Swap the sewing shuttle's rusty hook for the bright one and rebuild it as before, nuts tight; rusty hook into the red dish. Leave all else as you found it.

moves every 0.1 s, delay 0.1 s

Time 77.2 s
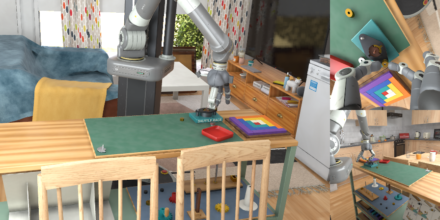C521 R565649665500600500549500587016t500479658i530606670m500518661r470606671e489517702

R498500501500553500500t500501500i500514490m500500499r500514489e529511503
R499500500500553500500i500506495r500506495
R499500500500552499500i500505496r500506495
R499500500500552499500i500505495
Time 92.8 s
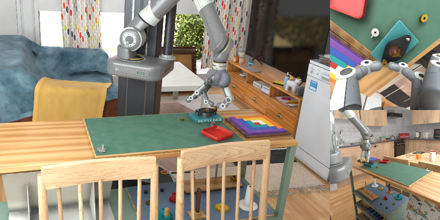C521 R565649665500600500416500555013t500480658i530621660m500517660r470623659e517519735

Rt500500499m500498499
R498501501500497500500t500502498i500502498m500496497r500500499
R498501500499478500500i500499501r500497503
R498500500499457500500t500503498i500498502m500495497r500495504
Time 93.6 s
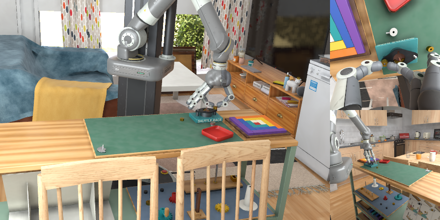C521 R565649665500600500401500483010t500481658i530615665m500515660r470615665e513516730

R498500500500447500500i500495504r500495504
R499500500500447500500i500496503r500494504
R499500500500447500500i500497502r500495503
R499500500500447499500i500501499r500500499
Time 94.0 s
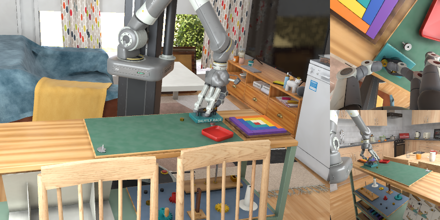C521 R565649665500600500446500416010t500481658i530611668m500515660r470609670e508515724

R499500500500447499500i500501499r500499500
R499500500500447500500i500499500r500498501
R499500501500447500500
R498500501500447500500i500497502
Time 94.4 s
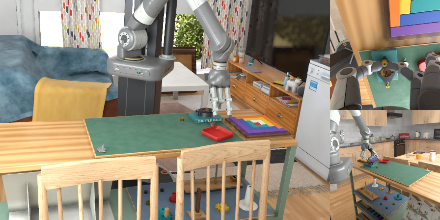C521 R566649665500600500525500403010t500481658i530610669m500515660r470606670e503514718

R498500501500447500500i500496502
R499500501500447500500
R499500501500447500500e510516480
R498500501500447500500
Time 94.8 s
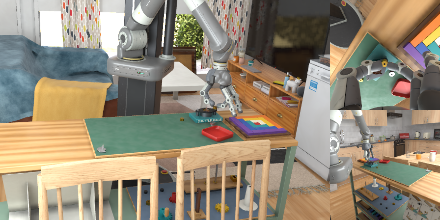C521 R566649665500600499582500443010t500481658i530606671m500515660r470605671e498514713

R498500501500447500500
R498501500500447500500
R498501500500447500500
R498500501500447500500
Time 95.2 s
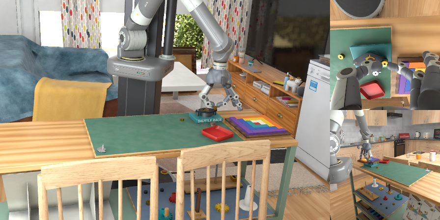C521 R566649665500600500595500532010t500482658i530605671m500515660r470605671e494515708

R498500501500447500500
R498500501500447500500
R498500500500447500500e510518479
R498500500500447500500
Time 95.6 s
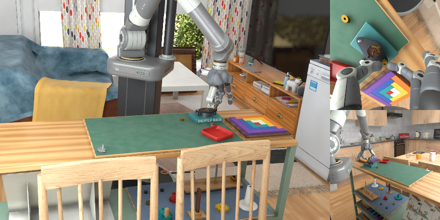C521 R565649666500600500541500591010t500482658i530605671m500515660r470605671e489516703

R498500501500447500500
R498500500500451500500
R498500500500470500500
R499500501500490500500
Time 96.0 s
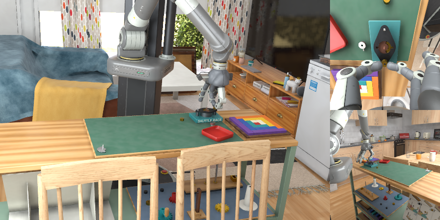C521 R565649665500600500468500595010t500482658i530605671m500515661r470605671e486518698

hold
hold
R499497500
R498493500
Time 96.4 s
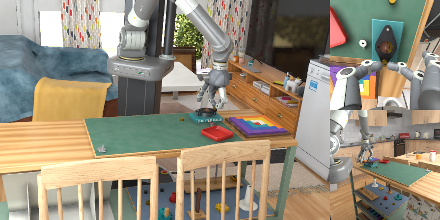C521 R565649666500600500465500594010t500482658i530605671m500515661r470605671e485518697

R497487501500502499500
R495482500500506499500
R489479498501516500500
R482478495501528500500
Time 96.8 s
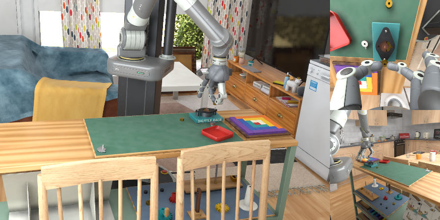C521 R564643665500600500472500596010t500482658i530605671m500515661r470605671e483516700

R474483492501539500500
R470490491501546499500
R468496491501549499500
R468499491501549500500
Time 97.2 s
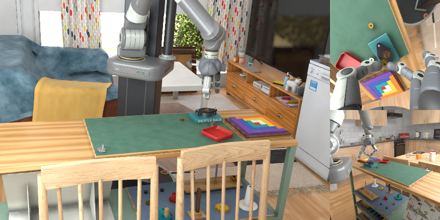C521 R553636661501600501534499594010t500482658i530605671m500515661r470605671e478510707

R469500491501548500500
R469502491500548500500
R468508491500549500500
R468514491500549500500
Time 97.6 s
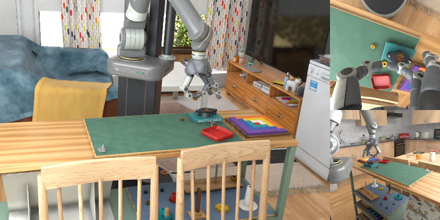C521 R540637657501600500589499545010t500482658i530605671m500515661r470605671e475507712

R468522491500549499500e517511485
R469528491500548499500e519514482
R472530492500544500500e520516479
R475528493500539500500e520516478
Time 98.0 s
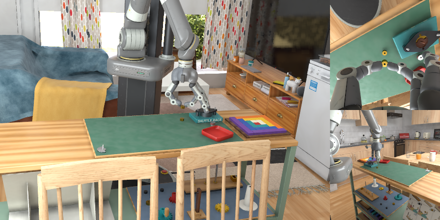C521 R527647652502600499596498472010t500482658i530605671m500515661r470605671e476507712

R480524495500529499500e520515480
R486520497499519499500e520515481
R493517499499509500500
R497513501
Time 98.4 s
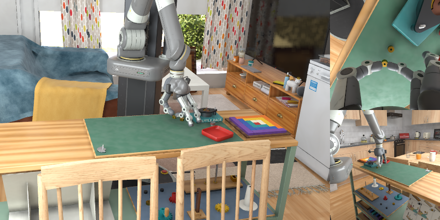C521 R520658650502600498578497437010t500482658i530605671m500515661r470605671e479510707

R499508501500500500500
R499505501
hold
hold
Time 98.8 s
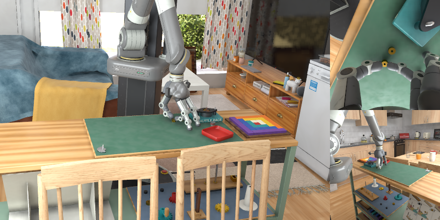C521 R520661650502600498577498437010t500482658i530605671m500515661r470605671e480512704

hold
Rt500501500m500498499
Rt500500499m500499500
Rt500498500m500502500
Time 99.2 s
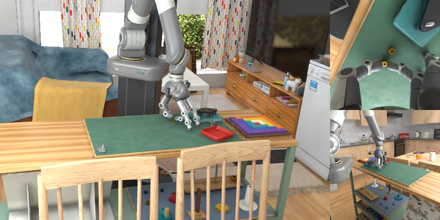C521 R520661650502600498578497437010t500482658i530605671m500515661r470605671e480512704

Rt500497500m500503500
Ri500501499m500504500r500501499
Rt500499500i500510494r500510494
Ri500513491r500514491
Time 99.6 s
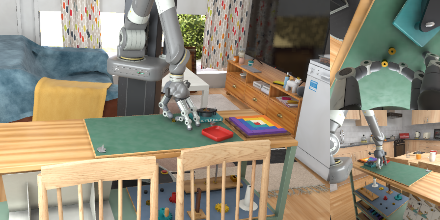C521 R520661650502600498578497437015t500479658i530605671m500518661r470605671e480512704

Ri500513491r500514490
Ri500511492r500510492
R498500500i500508494m500500499r500507494
R498499500i500505496
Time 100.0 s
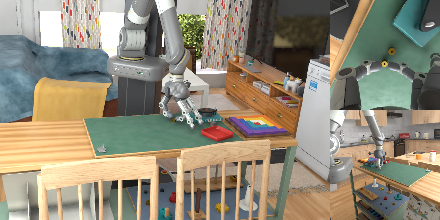C521 R520661650502600498578497437016t500479658i530622660m500519661r470621660e480512704

R498497500
R502493502500502499500t500492500i500502498m500508500r500501499
R508489503500504499500t500483501m500517501
R518484507501509500500t500482505m500518505
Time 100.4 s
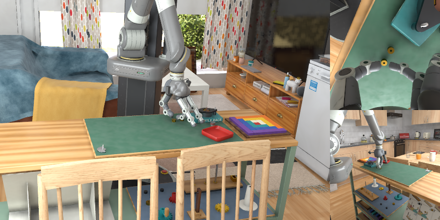C521 R521658650502600498576497435022t500477658i530623659m500522660r470624658e480511705

R532479512501515501500t500487504
R544477515501519501500
R550479517501522501500
R548484516501522500500
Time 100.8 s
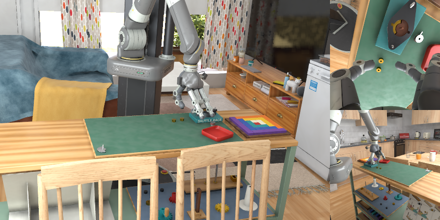C521 R537649655501600499558499419052t500462661i530623659m500537665r470624657e485509712

R542490514501519500500
R531495511501514500500
R520499507500509500500
R510501504500505499500
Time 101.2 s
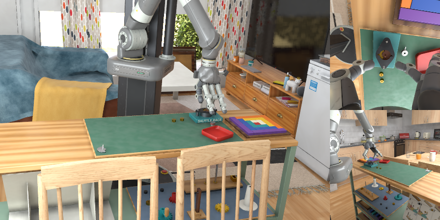C521 R553645661500600500537500407053t500461662i530623659m500537665r470624657e493510717

R502502502
R499503501
hold
R498501500500500500500
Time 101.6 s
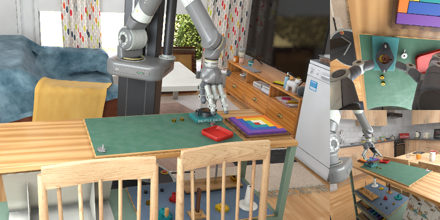C521 R556646662500600500532500405053t500461662i530623659m500537665r470624657e495511717

hold
hold
hold
R499504501
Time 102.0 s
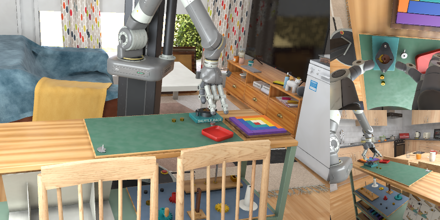C521 R555646662500600500532500405053t500461662i530623659m500537665r470624657e495511717

R499508501
R499510501
R498510500
R498508500
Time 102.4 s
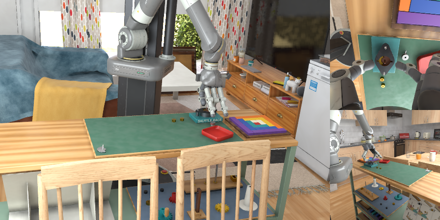C521 R556649662500600500532500405053t500461662i530623659m500537665r470624657e496512716

R498507501
R499506501
hold
R499501500
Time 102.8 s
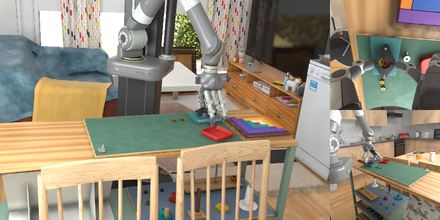C521 R555652662500600500532500405053t500461662i530623659m500537665r470624657e497513714

Rt500501498i500502498m500496495
Rm500495495
hold
Rt500500499m500496499
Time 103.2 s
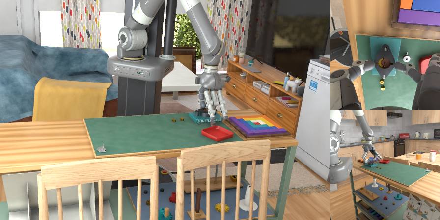C521 R556652662500600500532500405049t500461661i530622659m500534661r470624657e497513714

Rt500503498i500502498m500496498
Rt500510497i500499501m500487495r500495504
Rt500516495i500496504m500479490r500493506
Rt500517495i500492506m500476489r500493506
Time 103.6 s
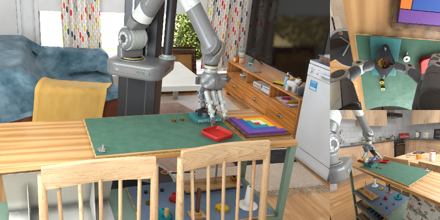C521 R556652662500600500532500405048t500462659i530621660m500533660r470624658e497513714

Rt500517493i500491507m500475488r500492506
Ri500492506r500492506
Ri500492505r500492506
R498500501i500494504r500492505
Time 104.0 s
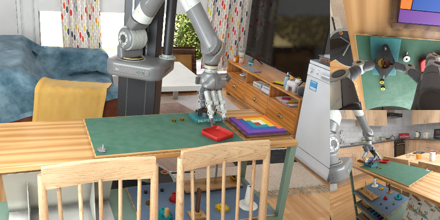C521 R556652662500600500532500405048t500462660i530611668m500533660r470613666e497513714

Ri500495503r500492505
Ri500494503r500493504
Ri500495503r500492504
Ri500495502
